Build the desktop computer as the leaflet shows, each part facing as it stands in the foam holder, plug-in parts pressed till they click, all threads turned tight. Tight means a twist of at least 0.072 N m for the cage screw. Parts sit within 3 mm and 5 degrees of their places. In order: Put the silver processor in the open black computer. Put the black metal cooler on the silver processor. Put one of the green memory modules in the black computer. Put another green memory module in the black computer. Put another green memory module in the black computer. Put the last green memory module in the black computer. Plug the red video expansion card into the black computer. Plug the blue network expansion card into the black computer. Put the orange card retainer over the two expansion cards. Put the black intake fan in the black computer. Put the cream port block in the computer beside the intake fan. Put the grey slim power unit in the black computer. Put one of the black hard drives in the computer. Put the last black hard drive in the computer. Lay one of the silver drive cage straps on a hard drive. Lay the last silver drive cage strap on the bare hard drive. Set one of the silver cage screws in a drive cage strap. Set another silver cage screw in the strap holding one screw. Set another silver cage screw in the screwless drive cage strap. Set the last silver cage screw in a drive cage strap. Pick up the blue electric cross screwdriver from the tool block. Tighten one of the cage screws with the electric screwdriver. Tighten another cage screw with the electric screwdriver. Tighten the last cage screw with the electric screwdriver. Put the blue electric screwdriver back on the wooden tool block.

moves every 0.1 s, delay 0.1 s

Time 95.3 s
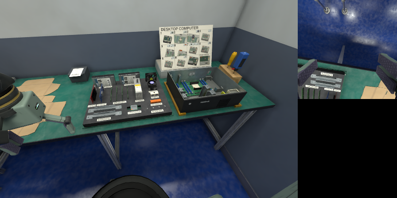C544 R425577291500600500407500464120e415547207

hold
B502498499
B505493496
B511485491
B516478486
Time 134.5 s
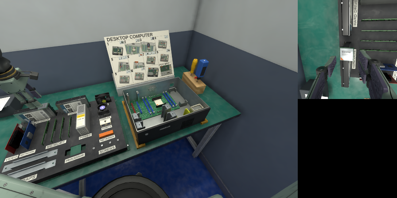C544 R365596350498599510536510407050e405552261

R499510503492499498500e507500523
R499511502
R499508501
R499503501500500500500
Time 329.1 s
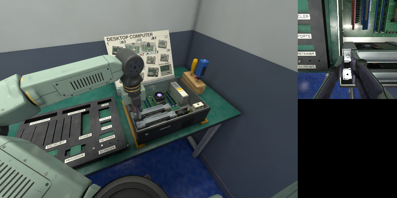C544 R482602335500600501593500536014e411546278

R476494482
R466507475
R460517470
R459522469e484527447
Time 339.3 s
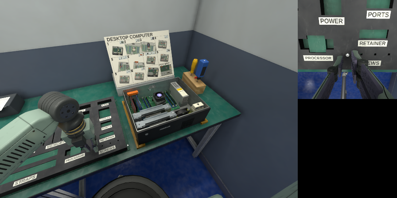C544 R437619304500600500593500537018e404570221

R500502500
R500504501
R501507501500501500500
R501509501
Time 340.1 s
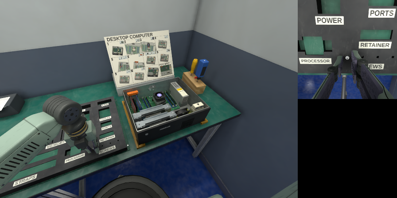C544 R437623305500600500593500536018e404572221

R500500500500500500482
hold
hold
hold
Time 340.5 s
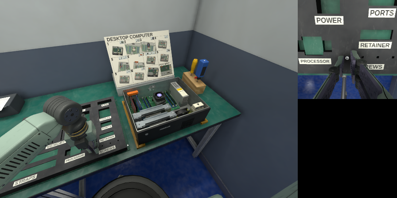C544 R437623305500600500593500536010e403572221

hold
hold
hold
hold
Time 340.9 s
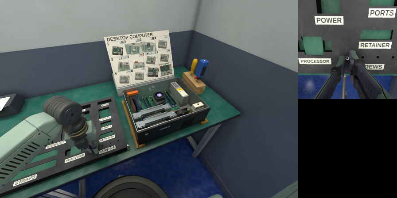C544 R437623305500600500593500536008e403572221

R500494500
R501487500
R503479501
R508474503
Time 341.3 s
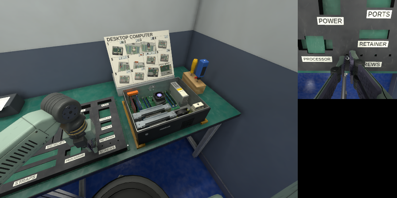C544 R438619305500600500593500536008e404570222

R521473508
R534475514
R543478517
R546481518
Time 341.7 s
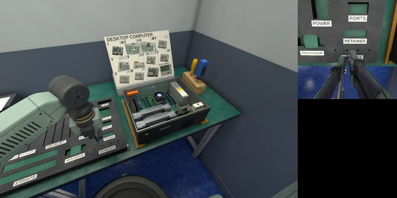C544 R448608309499600500593501536008e403562230

R548484518
R549485519e506477552
R548486519
R548487518
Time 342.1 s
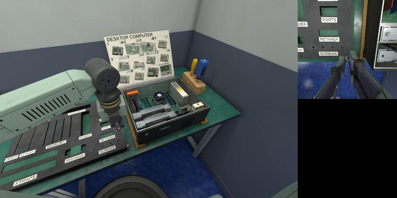C544 R469601316499600500593501536008e404550251

R542492516e514487546
R534497514e510504544
R521503509e504510529
R509507504
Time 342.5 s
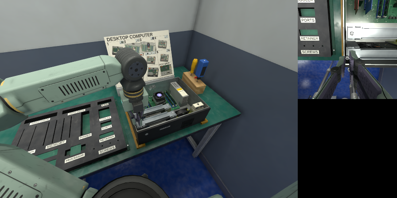C544 R485598323500600500593501536008e410544272

hold
R501502500
hold
R500500500
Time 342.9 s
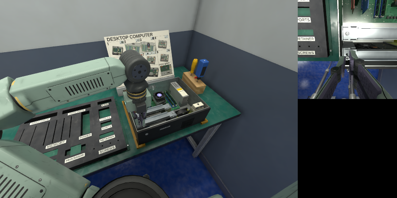C544 R487600323500600500593500536008e411546275

hold
R499502500
R499505499
R499508499
R500510500
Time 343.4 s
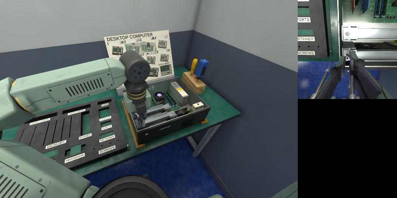C544 R487601323500600500593500536008e410546275

R500509500
R500506500
R500503500
hold
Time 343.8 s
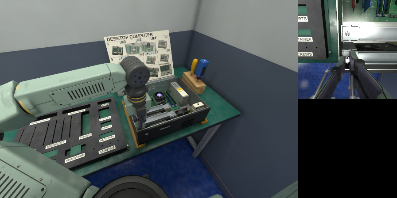C544 R487604323500600500593500536008e410547275

hold
R500502500500500500510
R500502500500500500506
hold
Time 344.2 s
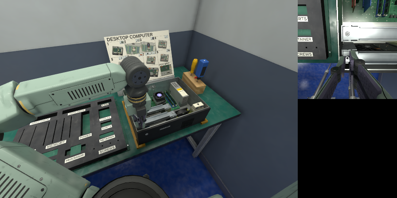C544 R487604323500600500593500536009e410547275

hold
hold
hold
R500498500
R500493500
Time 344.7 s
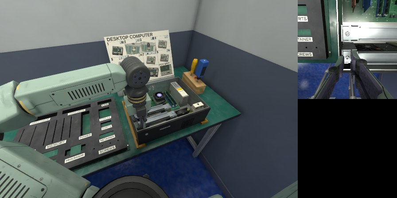C544 R487604323500600500593500536014e410547275

R500485500
R500480500
R499483500
R499489500
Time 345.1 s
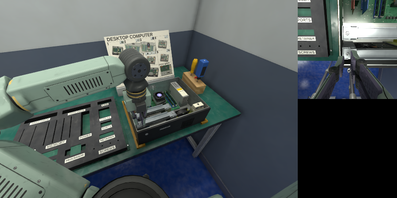C544 R487598323500600500593500536014e411545275

R500495500
hold
hold
hold
B501497500
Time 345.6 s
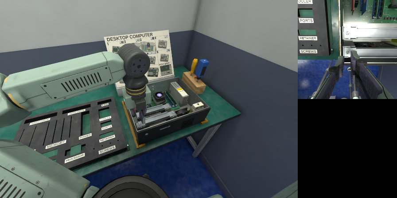C544 R487596323500600500593500536014e411544274

B505490501
B510480502
B513474502
B512475501
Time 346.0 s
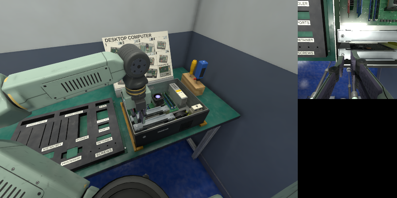C544 R487596323500600500593500536014e410544273

B509483501
hold
hold
hold
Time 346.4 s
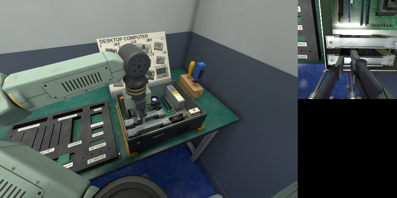C544 R487596323500600500593500536014e411544274

hold
hold
hold
R503495502500503500500
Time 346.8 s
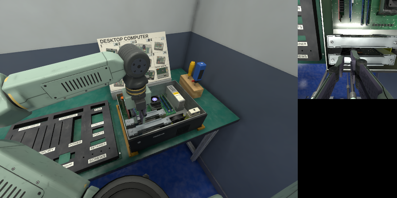C544 R487596323500600500593500536014e411544274

R507490506499507500540
R512488511498512500540
R515489514498517499540
R517490515498519499540
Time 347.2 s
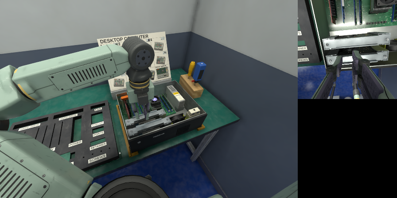C544 R490592326500600498597500524026e413543279

R518490515498519500536
R518491516498519500500
R518493516498519500500
R517493515498519500500
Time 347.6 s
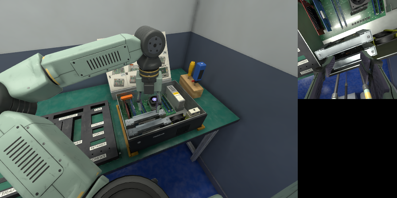C544 R498588333500600495600500495061e419543291

R518493515499520500500
R517494515499519501500
R517494516498519501500
R517494516498519501500
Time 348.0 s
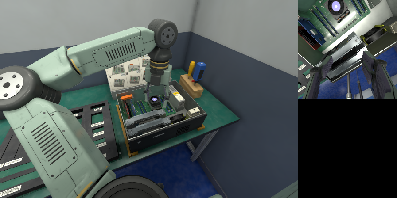C544 R505585339497600492594500467066e428544302

R518494516498520501500
R518494516499519501500
R518494516499519501500
R517494515499519501500
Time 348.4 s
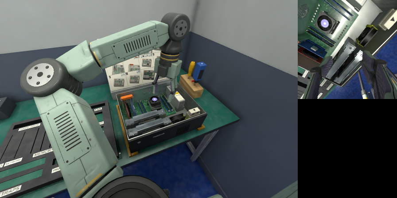C544 R513582346493599491581500441066e438544312

R517494515499519501500
R517495516499519502500e525492512
R517495516499519502500e525488509
R518494516499519502500e526492510
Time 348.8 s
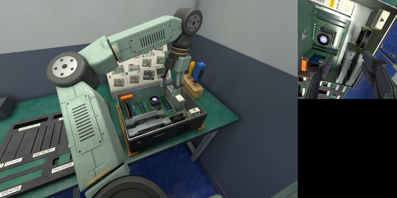C544 R520580353488599491561500421066e448543319

R518494516499519502500
R518495516500520502500
R517495515500519502500
R517495516500519502500
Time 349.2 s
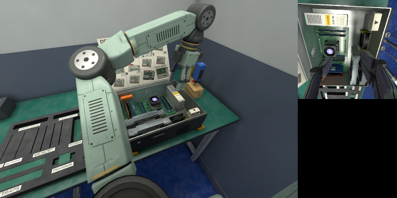C544 R528577360483598493536500407066e460541323

R517495516500519502500
R517495516500519502500e524494504
R518495516500519502500e524492502
R518495516501519502500e524494502
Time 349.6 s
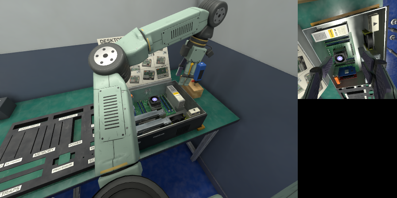C544 R535575367478598498509499400066e471540327

R518496517501520502500e523496502
R517496516501519502500
R517495516501519502500
R517496516501519502500
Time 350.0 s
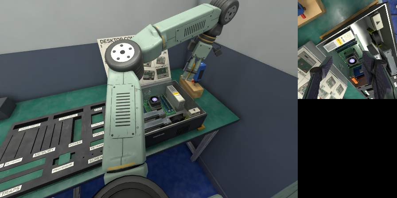C544 R543573374476597504480499402066e481539328

R518496516501520502500
R518496516502520502500
R518496516502519502500
R518496517502519501500
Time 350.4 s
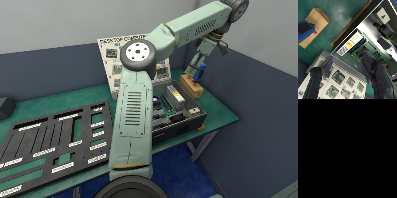C544 R550571381475596513452499412066e490539328

R518497517502519501500
R517497516502519502500
R518497516502519502500
R517497516502519501500
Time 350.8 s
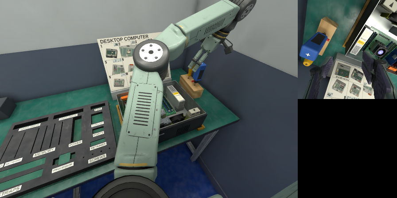C544 R558570388478595521430499429066e499539328

R518498516502519501500
R518499516503519501500e512507501
R518500516503519501500
R517501516502519501500
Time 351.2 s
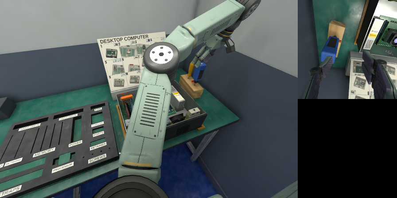C544 R566569394483594529413500451066e505540327

R517502515502519500500
R516507513503517500500
R514512512503514500500
R508514507501508500500
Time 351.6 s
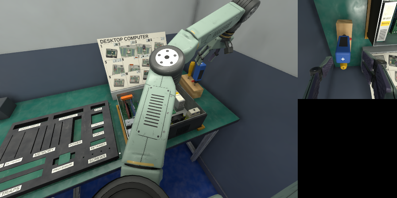C544 R573571401491593536403500476066e509542328

R503513502
R500508500
hold
hold
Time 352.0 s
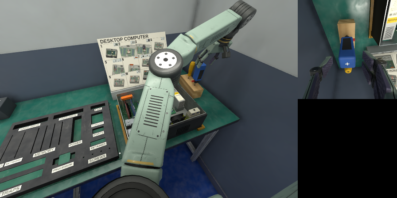C544 R574576402492593536402500480066e509545329

hold
R500502501
R499505503
R499511504500499500500
R499515506501498500500
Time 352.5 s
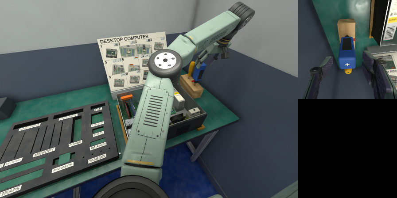C544 R574577403492593536402500480066e508546329

R499520508501498500500
R498523509500497500500
R498522508500497500500
R498517506500498500500
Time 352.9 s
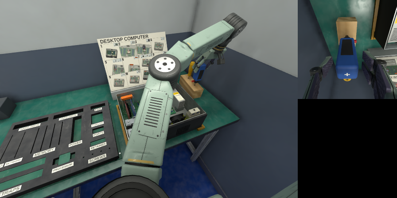C544 R573586406491593536403500476066e508549330

R499512504
R499507503
R500503502
hold
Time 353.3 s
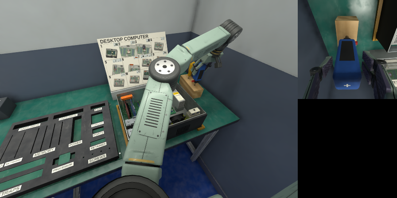C544 R573590408490593536403500475066e508552331

hold
R500500500500499500460
R500500500500499500460
R500500500500500500460
hold
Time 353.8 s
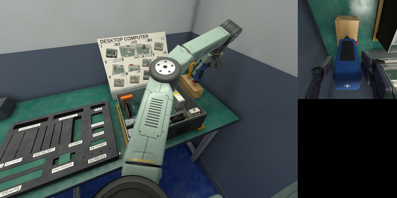C544 R573591408490593536403500474059e509552331

hold
hold
hold
hold
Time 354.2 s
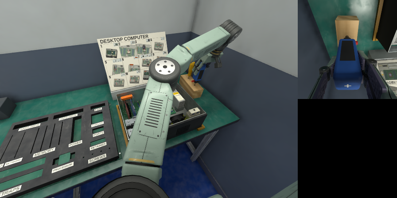C544 R573591408490593536403500474042e509552331

hold
hold
R500493500
R500485500
R500472499
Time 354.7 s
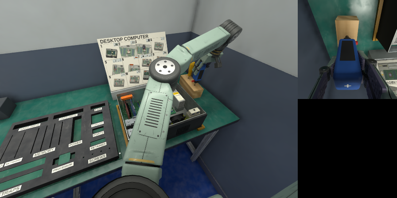C544 R573590408490593536403500474042e509552331

R500463499
R499459498501500500500
R497462496
R486465488
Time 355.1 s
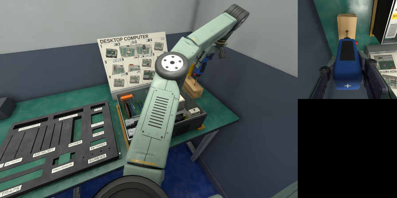C544 R572577407491593536403500474042e514546328

R474471479500501500500
R463477472500502500500
R459483468499502500500
R457488465499502500500e439491496
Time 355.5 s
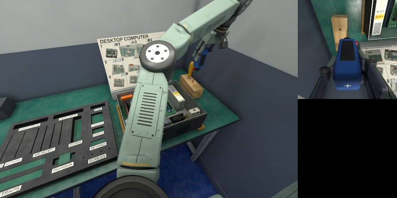C544 R563564400491592538403501476042e499538327

R457490465499502500500
R455492464
R456493464499501501500
R457494465499502501500
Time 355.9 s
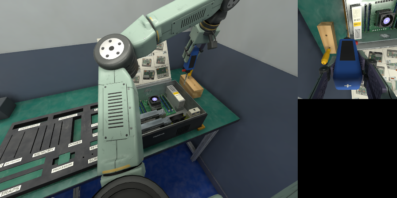C544 R545559385493592538402501479042e474534324

R456495465499502500500
R455496464498502500500
R456497465498502500500e455507480
R457497465
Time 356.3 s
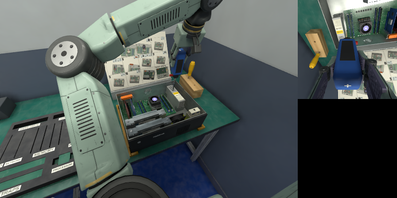C544 R526557370494592538402501482042e452534315

R457498465499501500500
R456498464499502501500
R455498464499502501500e459507464
R456498465499502500500e460504456
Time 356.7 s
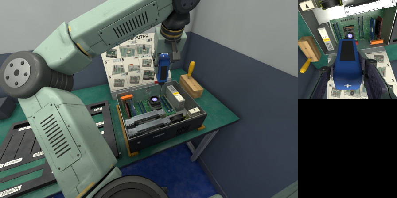C544 R508557356494592538401500485042e434538305

R457499465499502500500e463507455
R457500465e465506450
R456502465500501500500e467504441
R459504467500502500500e472507441
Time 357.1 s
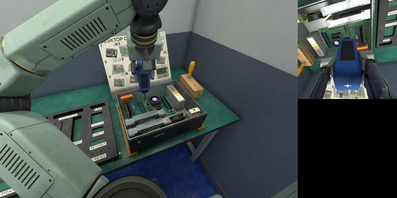C544 R490556341495592538401500487042e418540286

R465506471499502500500e479509448
R476508480e487507461
R486508488e493503474
R494505495e497501487
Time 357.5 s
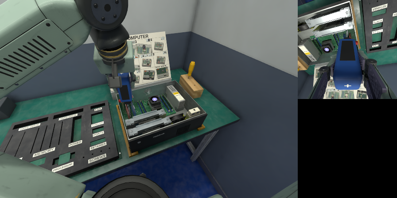C544 R475559329497592538401501490042e409543264

hold
hold
hold
R500501499500500501500
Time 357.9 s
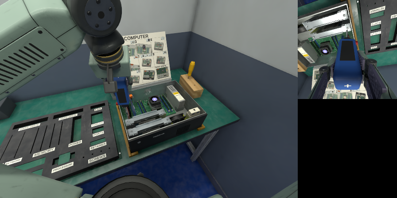C544 R474560328496593537401500490042e408544261

R501503499
R501504499500500501500
R500504499
R500505499
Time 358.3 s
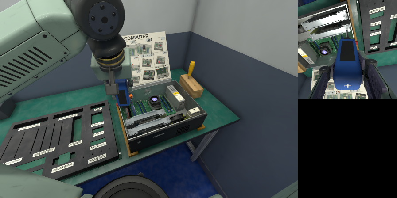C544 R474562328495593537401499490042e408544261

R500505500
R500504500
R500505501
R500507501
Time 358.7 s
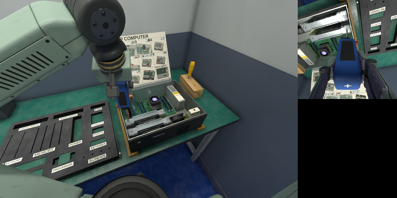C544 R474563328495593537401499489042e407545261

R500509501
hold
hold
hold
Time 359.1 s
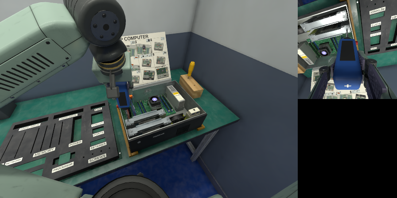C544 R474564328495592538401499489042e407545261

R500509502
hold
hold
hold
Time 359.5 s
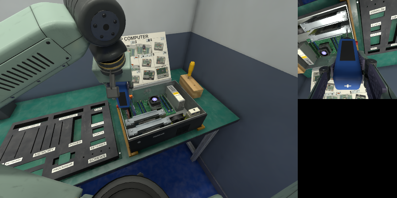C544 R474564328495593538401499489042e407545261

hold
hold
hold
hold
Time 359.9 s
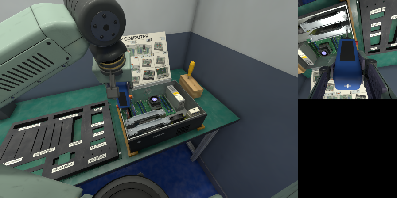C544 R474564328495593538401499489042e407545261

hold
hold
hold
hold
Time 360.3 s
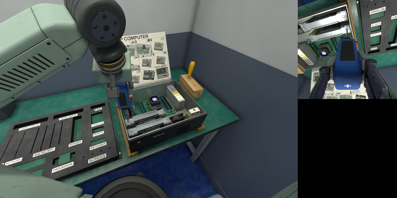C544 R474564328495593537401499489042e407545261

hold
hold
hold
hold
